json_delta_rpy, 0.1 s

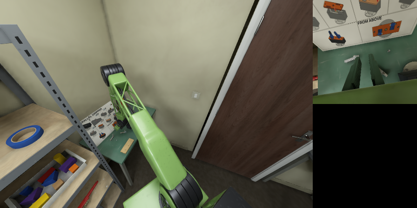R 863 116 96, 51 33 -80, 56 -83 1, 22. Base. Camera 13 148 1002, 66 -43 -61, -54 -84 0

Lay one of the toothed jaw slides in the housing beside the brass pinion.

{"arm": {"position": {"x": -2.1, "y": 12.5, "z": -7.8}, "rotation": {"roll": 0.3, "pitch": -0.3, "yaw": 2.1}}}
